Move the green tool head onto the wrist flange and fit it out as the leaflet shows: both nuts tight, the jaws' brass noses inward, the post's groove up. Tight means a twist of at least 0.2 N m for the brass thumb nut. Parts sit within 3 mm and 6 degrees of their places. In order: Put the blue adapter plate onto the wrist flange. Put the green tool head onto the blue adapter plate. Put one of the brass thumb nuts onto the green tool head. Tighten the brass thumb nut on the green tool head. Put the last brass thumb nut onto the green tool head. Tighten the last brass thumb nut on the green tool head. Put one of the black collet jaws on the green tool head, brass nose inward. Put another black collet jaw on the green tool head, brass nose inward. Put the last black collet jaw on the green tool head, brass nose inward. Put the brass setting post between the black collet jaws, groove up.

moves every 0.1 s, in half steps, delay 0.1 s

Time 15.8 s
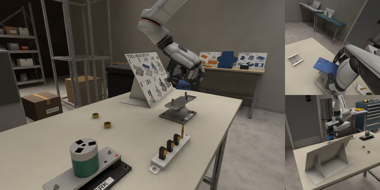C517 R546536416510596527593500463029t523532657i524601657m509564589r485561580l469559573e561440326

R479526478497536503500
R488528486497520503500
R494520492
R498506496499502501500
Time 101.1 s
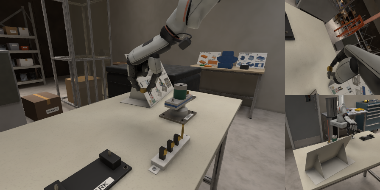C517 R505533392502594535401496517009t522545676i522587678m509563589r486560580l469560572e572428283

R607498524499508499500
R599514522499508499500
R582526517500506497500
R550532507500504497500
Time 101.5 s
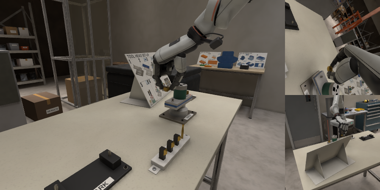C517 R527534397504594535403496522009t522545676i522587678m509563589r486560580l469560572e579426283

R524530503
R508520500
hold
hold
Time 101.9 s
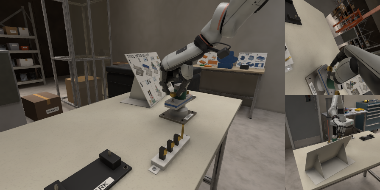C517 R532539398505594535403497523009t522545676i522587678m509563589r486560580l469560572e581428285

hold
R500500497
R500504497t500511497m500501500r499501499
R500508497
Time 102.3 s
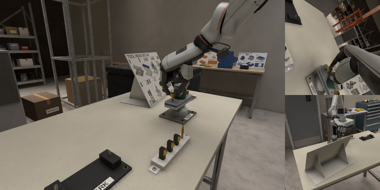C517 R532539398506594535403497523009t522545676i522587678m509563589r486560580l469560572e581428285

R500510497
R500510497
R501508499
R501508499
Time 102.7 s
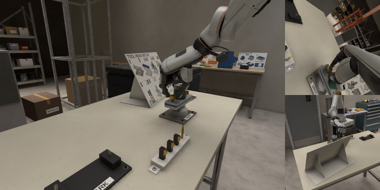C517 R532542398506594535403497523009t521545676i522587678m509564589r485561579l469560572e581428286

R500508497
R500506497
R500498497
hold
